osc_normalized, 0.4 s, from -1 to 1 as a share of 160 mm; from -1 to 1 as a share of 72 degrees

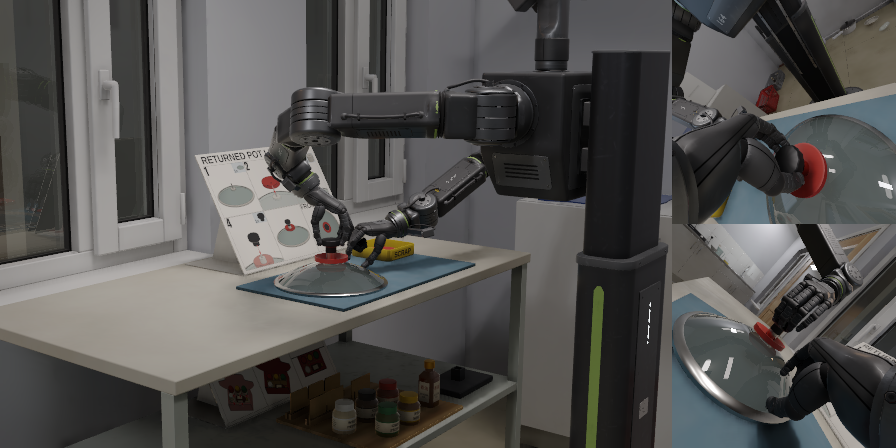R 477 48 43, 25 47 -85, 40 75 53, 19, tips 12 17 104, 13 62 105, 5 36 62, -8 34 55, -18 32 50. L 474 145 103, 0 0 -100, 77 64 0, 34, tips 15 -16 104, 18 -63 105, 3 -63 105, -11 -56 102, -23 -59 92. Base. Camera -731 1702 494, 60 -78 -18, -79 -61 0

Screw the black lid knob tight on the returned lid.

[0.000, 0.000, 0.000, 0.000, 0.000, 0.000, 0.55, 0.003, -0.001, 0.006, 0.000, 0.000, 0.000, 0.000, 0.000, 0.000, 0.000, 0.000, 0.000, 0.000, 0.000, 0.000, 0.001, 0.001, -0.003, 0.001, -0.002, 0.026, 0.10, 0.017, 0.129, 0.027, 0.005, -0.083, 0.014, -0.005, -0.042, 0.010, 0.000, -0.010, 0.000, 0.000, -0.009, 0.000, 0.000, 0.000, 0.000]
